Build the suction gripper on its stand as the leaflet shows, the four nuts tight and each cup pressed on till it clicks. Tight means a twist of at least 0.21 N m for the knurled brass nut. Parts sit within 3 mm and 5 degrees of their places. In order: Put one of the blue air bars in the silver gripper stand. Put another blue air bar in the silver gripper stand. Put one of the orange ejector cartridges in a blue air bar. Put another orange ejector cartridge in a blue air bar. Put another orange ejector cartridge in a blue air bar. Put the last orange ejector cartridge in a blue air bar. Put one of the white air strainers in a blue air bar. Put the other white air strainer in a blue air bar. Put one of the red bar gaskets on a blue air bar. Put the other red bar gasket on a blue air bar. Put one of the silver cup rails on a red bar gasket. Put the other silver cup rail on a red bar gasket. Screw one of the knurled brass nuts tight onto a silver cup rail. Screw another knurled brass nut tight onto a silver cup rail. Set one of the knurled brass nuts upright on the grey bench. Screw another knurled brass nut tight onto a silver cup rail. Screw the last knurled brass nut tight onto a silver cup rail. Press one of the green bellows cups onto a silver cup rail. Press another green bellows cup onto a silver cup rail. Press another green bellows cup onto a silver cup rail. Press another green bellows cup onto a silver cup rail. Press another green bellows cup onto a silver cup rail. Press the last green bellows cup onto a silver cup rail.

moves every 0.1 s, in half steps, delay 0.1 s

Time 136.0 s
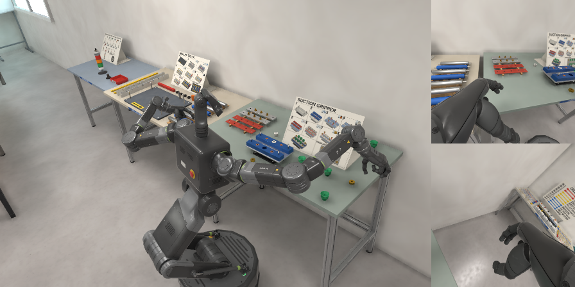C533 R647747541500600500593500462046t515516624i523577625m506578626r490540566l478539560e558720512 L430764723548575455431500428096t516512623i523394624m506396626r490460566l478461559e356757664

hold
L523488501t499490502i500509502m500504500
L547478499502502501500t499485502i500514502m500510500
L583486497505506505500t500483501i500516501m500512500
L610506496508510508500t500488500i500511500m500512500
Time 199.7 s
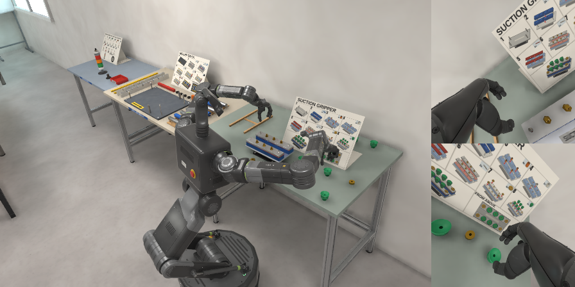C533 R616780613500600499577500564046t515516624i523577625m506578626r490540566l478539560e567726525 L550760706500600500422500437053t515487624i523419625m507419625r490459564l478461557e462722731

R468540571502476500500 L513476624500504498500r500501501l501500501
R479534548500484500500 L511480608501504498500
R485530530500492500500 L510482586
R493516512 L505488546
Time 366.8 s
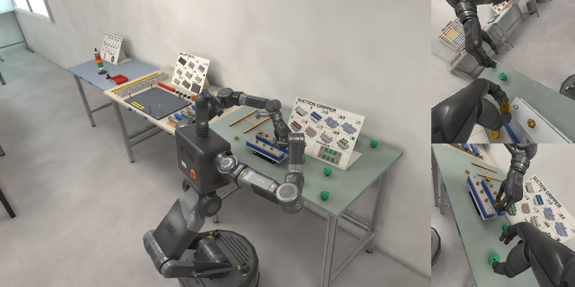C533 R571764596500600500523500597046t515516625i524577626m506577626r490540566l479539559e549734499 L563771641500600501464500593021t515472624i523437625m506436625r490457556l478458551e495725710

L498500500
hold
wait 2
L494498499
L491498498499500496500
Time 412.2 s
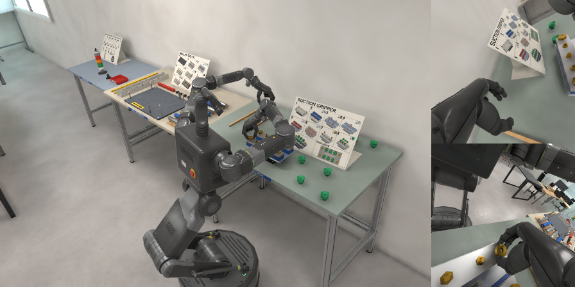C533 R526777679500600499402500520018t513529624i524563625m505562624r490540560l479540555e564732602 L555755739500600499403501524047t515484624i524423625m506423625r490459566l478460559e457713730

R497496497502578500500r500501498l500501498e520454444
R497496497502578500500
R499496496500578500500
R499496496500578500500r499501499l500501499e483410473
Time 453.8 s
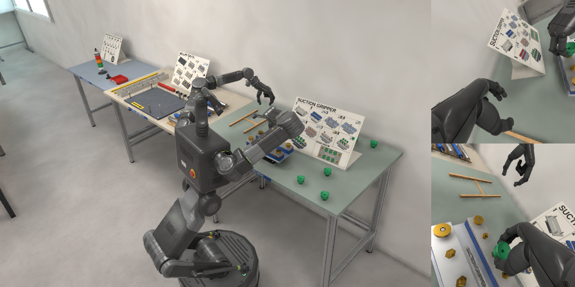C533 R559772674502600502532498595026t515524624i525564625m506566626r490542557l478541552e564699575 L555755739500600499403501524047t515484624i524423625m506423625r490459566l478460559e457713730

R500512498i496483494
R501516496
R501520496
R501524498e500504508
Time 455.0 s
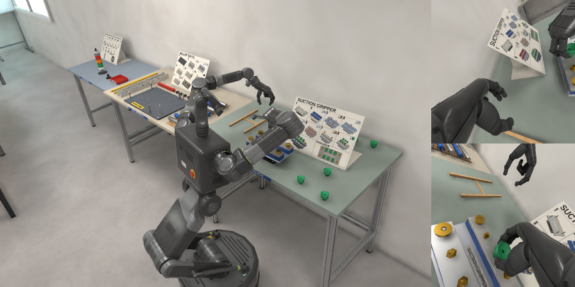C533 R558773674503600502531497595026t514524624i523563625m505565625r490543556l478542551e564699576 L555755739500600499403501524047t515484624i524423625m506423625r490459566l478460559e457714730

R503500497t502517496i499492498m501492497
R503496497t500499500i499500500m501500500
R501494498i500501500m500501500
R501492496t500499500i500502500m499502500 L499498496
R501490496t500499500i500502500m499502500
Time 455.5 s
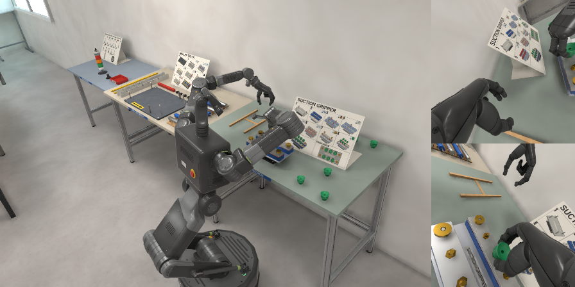C533 R558773674503600502531498595030t514521625i524565625m505567625r490543556l478542551e564699576 L555755739500600499403501524047t515484624i524423625m506423625r490459566l478460559e457714730

Rt500498500i500503500m500503500
R500492498t500494500i499511500m501508500r500500503l500499501
R500490498t500489499i499518499m501513500r500497506l501498505
R500490498t501492500i500514500m501511500r500498504l500498504
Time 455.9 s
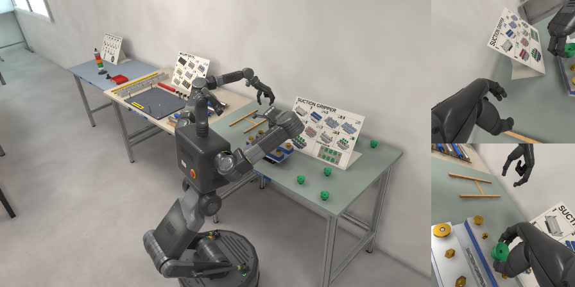C533 R559771674503600502532497595040t514517625i523573626m505572625r490543557l478542551e563699575 L555755739500600499403501524047t515484624i524423625m506423625r490459566l478460559e457714730

R497488497t501497500i500506500r500498506l501498506
R497484497r500499505
R497478497i500498500l501499504
R502466493
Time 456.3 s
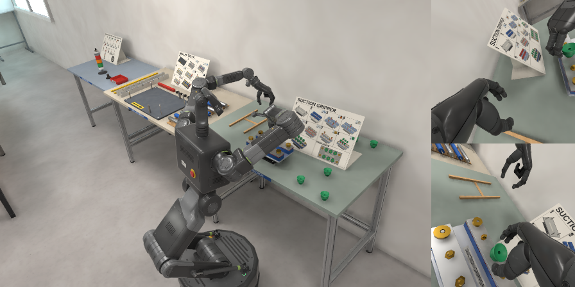C533 R559769674503600502531497595055t515512624i523582626m506581625r490540565l479539558e563698575 L555755739500600499403501524047t515484624i524423625m506423625r490459566l478460559e457714730

R509450487
R529456466500502500500
R557480437499504502500e513508435
R576510414499506502500e519522417
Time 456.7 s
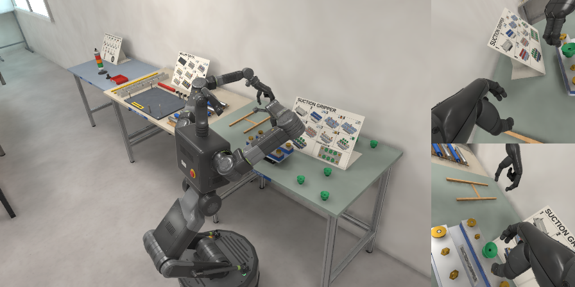C533 R563761669503600502532498595054t515512624i523581625m506581625r490540566l479539559e563697570 L555755739500600499403501524047t515484624i524423625m506423625r490459566l478460559e457714730

R584526406500506502500e518532413
R582536406500508500500
R583536408498508500500
R583536408498508500500e509546426
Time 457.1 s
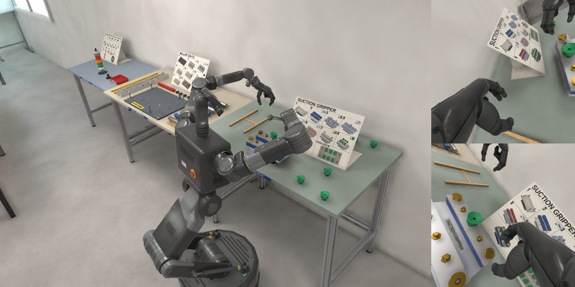C533 R580767651502600502537498593054t515512624i523581625m506581625r490540566l479539559e567703552 L555755738500600499403500524047t515484624i524423625m506423625r490459566l478460559e457714730

R585536408499508502500e503544427
R583536408500508502500e498542433
R585536408500508500500e496542439
R583536408498508500500e495544446
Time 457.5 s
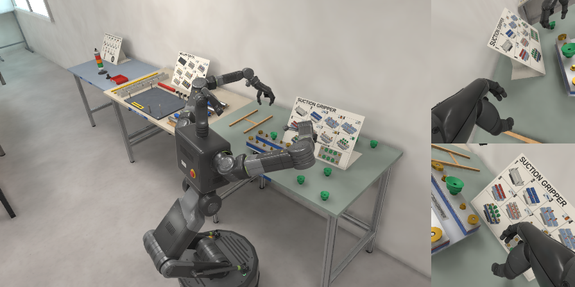C533 R598774632500600501542499591054t515512624i523581625m506581625r490540566l479539559e568712536 L555755738500600499403501524047t515484624i524423625m506423625r490459566l478460559e457714730

R580534411498508500500e493538452
R573532419
R564530431500504500500
R545528448500504500500
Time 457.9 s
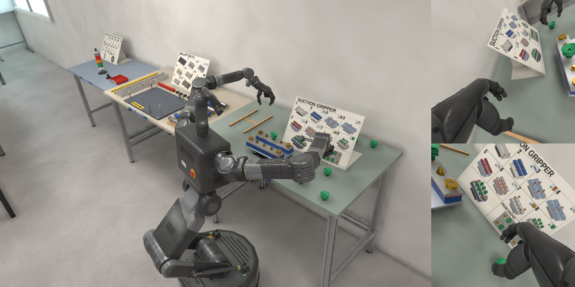C533 R614782614500600500546500589054t515512624i523581625m506581625r490540566l479539559e566720526 L555755738500600499403501524047t515484624i524423625m506423625r490459566l478460559e457713730

R531524466
R516518482
hold
hold
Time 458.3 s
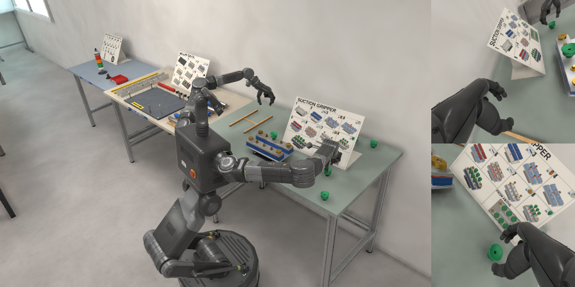C533 R620787608500600501547500588054t515512624i523581625m506581625r490540566l479539559e566725523 L555755738500600499403500524047t515484624i524423625m506423625r490459566l478460559e457713730

R498498500
hold
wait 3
R496496501
hold
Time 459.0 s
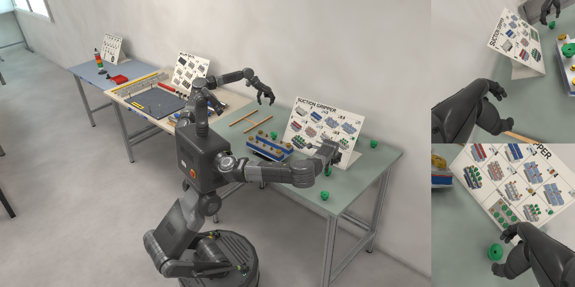C533 R620787608500600500548500588054t515512624i523581625m506581625r490540566l479539559e566725523 L555755738500600499403500524047t515484624i524423625m506423625r490459566l478460559e457713730

R496496501
hold
R498498500
hold
R498502500t500503500i500497500m500496500
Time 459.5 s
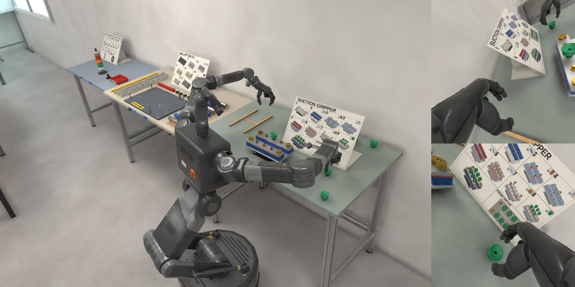C533 R620787608500600500548500588054t515512624i523581625m506581625r490540566l479539559e566725523 L555755738500600499403500524047t515484624i524423625m506423625r490459566l478460559e457713730

R498514500t500505500i500495500m500495500
R498528500498500499500m500495500
R498534499t500505500i500495500m500495500e506504507
R498532499t500504500i500495500m500495500e503502505
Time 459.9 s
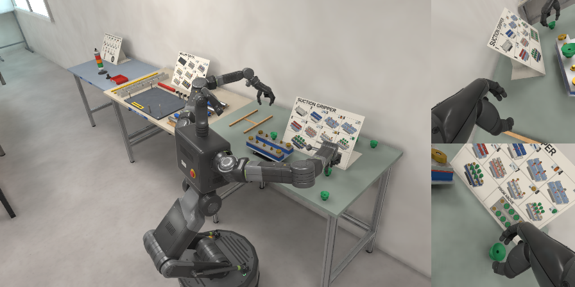C533 R620791608500600499548500588045t515516624i523577625m506576625r490540566l479539559e566726524 L555755738500600499403500524047t515484624i524423625m506423625r490459566l478460559e457713730

R498518500t500504500i500495500m500495500
R498508500t500504500i500495500m500495500
R498500500t500504500i500495500m500495500
Rt499504500i500495500m500495500
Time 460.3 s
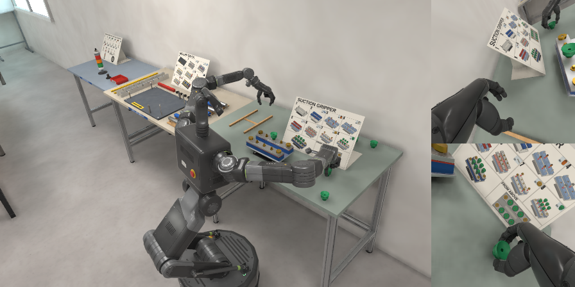C533 R620795608500600499548500588035t516521625i523571625m506570625r490540566l479539559e567727525 L555755738500600499403500524047t515484624i524423625m506423625r490459566l478460559e457714730

Rt499505500i500495500m500495500
Rt499500500i500497500m500494500
Rt501504499m500498499
Rt501509498i500497499m500497498r500501498l500501498
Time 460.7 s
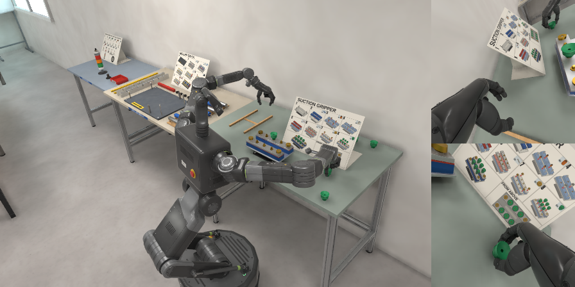C533 R620795608500600499548500588030t515522625i523567626m506566626r490540566l479539559e567727525 L555755738500600499403500524047t515484624i524423625m506423625r490459566l478460559e457713730

Rt501511498i500497499r500500497l501500497
Rt501511498i500495498m500496498
Rm500495499r500500497l501501497
Rt501508499i499495499r500500497l501500498
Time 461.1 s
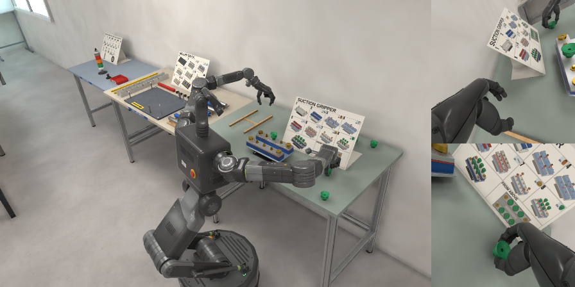C533 R620795608500600499548500588027t515525624i524567625m506566625r490540563l479539556e567727525 L555755738500600499403500524047t515484624i524423625m506423625r490459566l478460559e457714730

R498492500l500500498
R496466501t501508498r500500497l500500498
R490440509
R470426530
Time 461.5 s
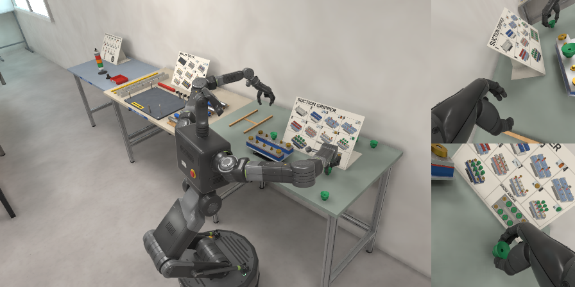C533 R620791609501600500548500588026t516525624i523566625m506565625r490540560l479539554e567726524 L555755738500600499403500524047t515484624i524423625m506423625r490459566l478460559e457714730

R449428551500500500500r500501498l500501498e498458517
R436440567e500454527
R429454573e504460536
R425462575r499501499l500501499e506464542
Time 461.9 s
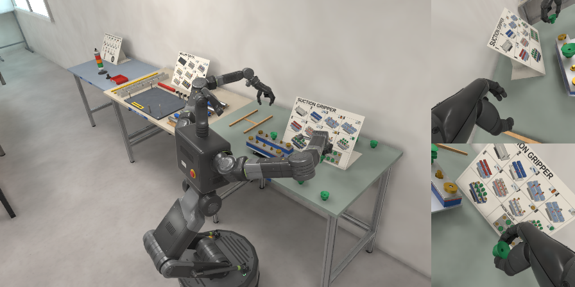C533 R610778619501600500548500588025t516525624i523566625m506565625r490541557l479540552e566718527 L555755738500600499403500524047t515484624i524423625m506423625r490459566l478460559e457714730

R425462575e504456550
R425466575500500502500
R425464575t500507499r500501499l500501500
R425466575
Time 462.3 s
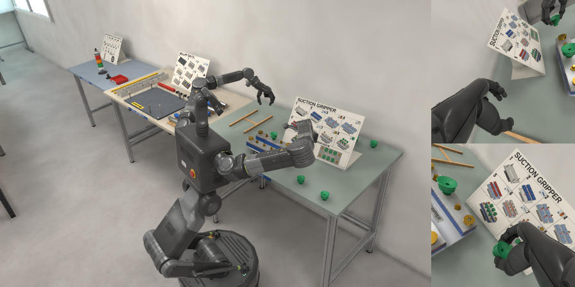C533 R595771635500600500548500588025t516526624i523566625m506565625r490542557l478541551e567710537 L555755738500600499403500524047t515484624i524423625m506423625r490459566l478460559e457713730

R425464575e494456569
R425466575e489454575
R427468575
R430476570502500500500
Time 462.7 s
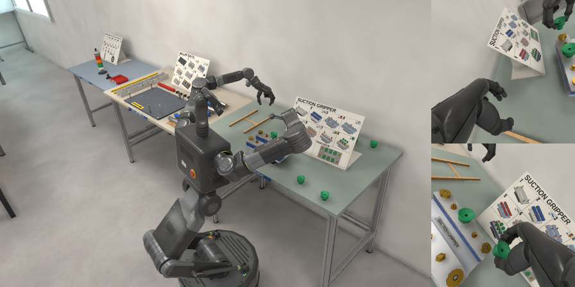C533 R579765651500600499548501588025t515525624i523566625m506565625r490542556l478542551e566701550 L555755739500600499403500524047t515484624i524423625m506423625r490459566l478460559e457714730

R439488562
R458512539
R478526520e497498532
R493526504
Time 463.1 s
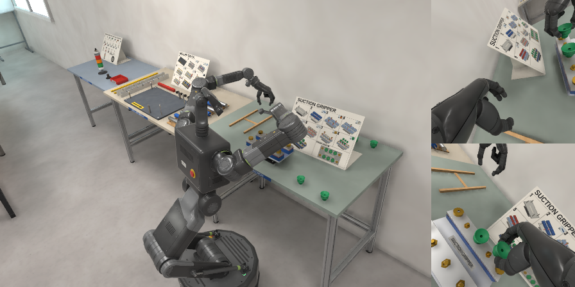C533 R568765663500600500548500588025t515526624i523566625m506565625r490542556l478542551e564697563 L555755739500600499403501524047t515484624i524423625m506423625r490459566l478460559e457713730

R498516499
R499510496
R501504496
hold
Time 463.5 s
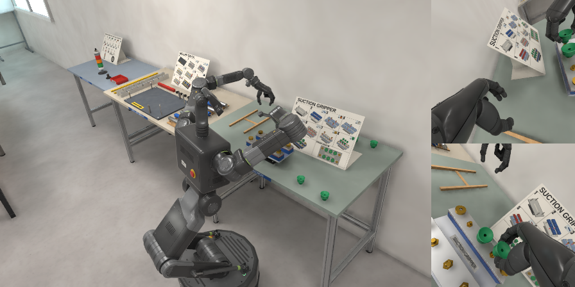C533 R568768663500600500548500588025t515526624i523566625m506565625r490542556l478542551e564697566 L555755739500600499403501524047t515484624i524423625m506423625r490459566l478460559e457714730

R500500498
hold
hold
hold
R499498496
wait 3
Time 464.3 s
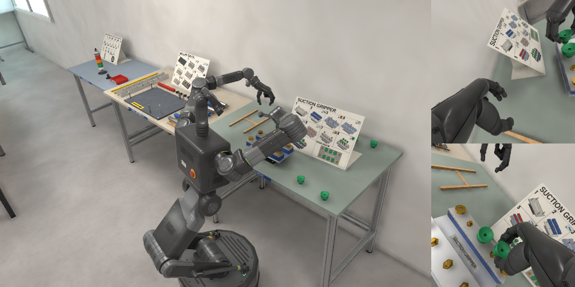C533 R568769663500600500548500588025t515526624i523566625m506565625r490542556l478542551e564698566 L555755739500600499403501524047t515484624i524423625m506423625r490459566l478460559e457714730

hold
hold
R501498496
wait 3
R497500495501500498500
R496500493
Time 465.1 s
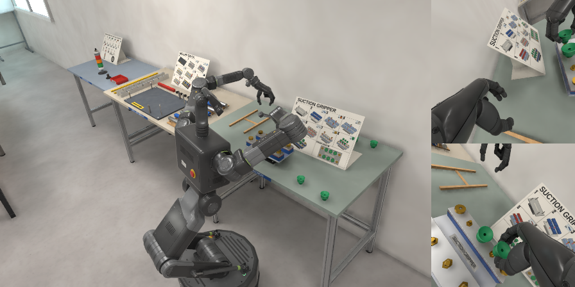C533 R568769663500600500548500588025t515526624i523566625m506565625r490542556l478542551e564698565 L555755739500600499403501524047t515484624i524423625m506423625r490459566l478460559e457714730

R497500495501500498500
R499502496
R500504498
R500506498
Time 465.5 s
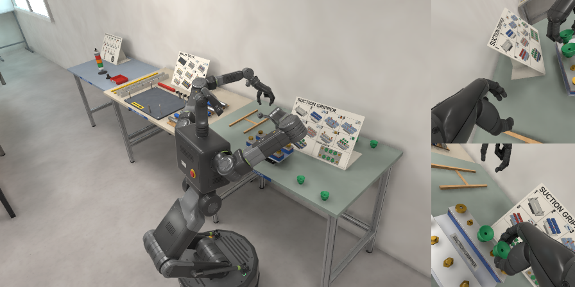C533 R568769662501600501548498588025t515526624i523566625m506565625r490542556l478542551e564698565 L555755739500600499403501524047t515484624i524423625m506423625r490459566l478460559e457714730

R500506498
R497508497
hold
hold
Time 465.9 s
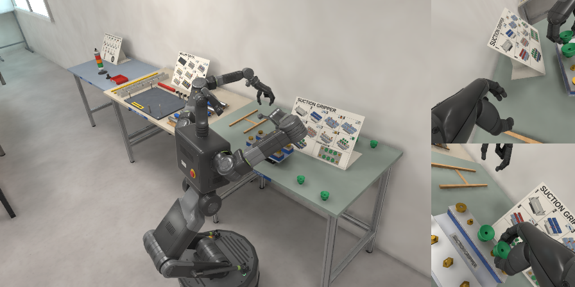C533 R568770663502600501548498588024t515525624i523565625m506565625r490542556l478542551e565698565 L555755739500600499403501524047t515484624i524423625m506423625r490459566l478460559e457714730

hold
R500496498
R499490496
R499488496
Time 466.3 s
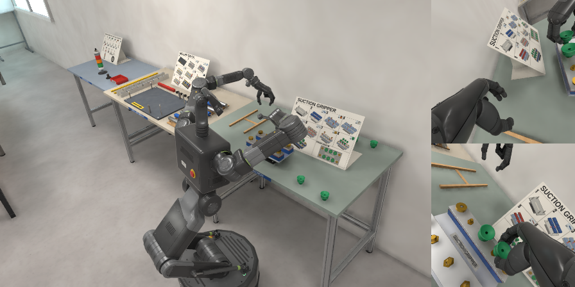C533 R568770662501600501548498588024t515526624i523565625m506564625r490542556l478542551e565698565 L555755739500600499403501524047t515484624i524423625m506423625r490459566l478460559e457714730

R500488498
hold
hold
hold
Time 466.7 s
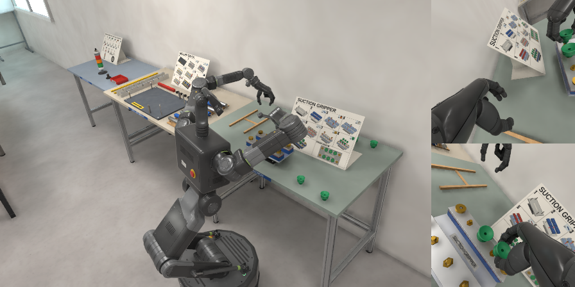C533 R568769663501600501548499588024t515526624i523565625m506565625r490542556l478542551e564698565 L555755739500600499403501524047t515484624i524423625m506423625r490459566l478460559e457714730

R498498499498500499500
R496498501496500499500
hold
R498500499
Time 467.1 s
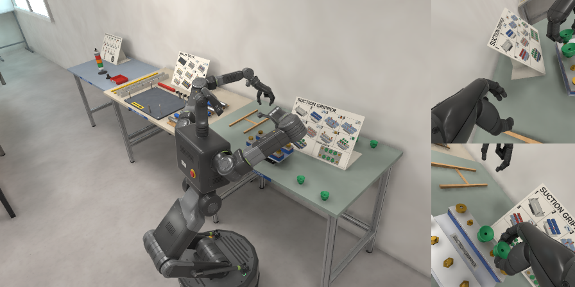C533 R568769663502600499548500588024t515526624i523565625m506565625r490542556l478542551e564697566 L555755739500600499403501524047t515484624i524423625m506423625r490459566l478460559e457714730

R500504498
R500506498
R500508498
R499508496
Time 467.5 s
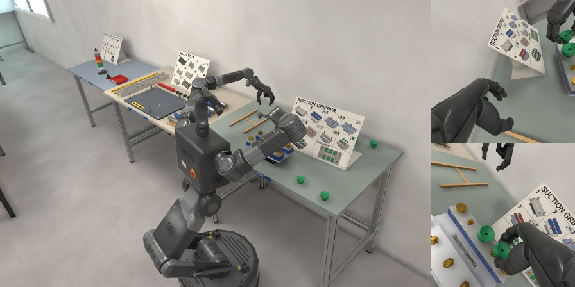C533 R568770663502600499548500588024t515526624i523565625m506565625r490542556l478542551e564698566 L555755739500600499403501524047t515484624i524423625m506423625r490459566l478460559e457714730

hold
hold
Rt501510498i500495499m500495498
R499502496t502520494i499490497m500490496r500500501l501499501
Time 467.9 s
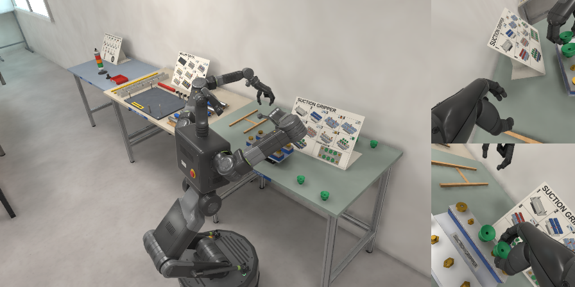C533 R568771663502600499548500588024t515526624i523565625m506565625r490542556l478542551e565698566 L555755739500600499403501524047t515484624i524423625m506423625r490459566l478460559e457714730

R500504498t504531489i498484495m500485493
R500508498t504531488r500501500
R499512496t504531488i498483494m499484493
R499516496l500501499e499500506
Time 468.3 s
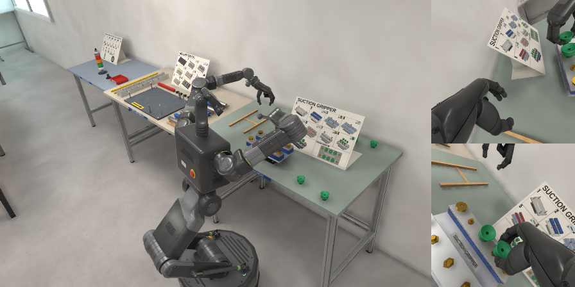C533 R568771663502600499548500588022t516527624i524565625m507564624r490543557l479541552e565699567 L555755739500600499403501524047t515484624i524423625m506423625r490459566l478460559e457714730

R500512498t503532488
R497508497
R497514497
R497518497
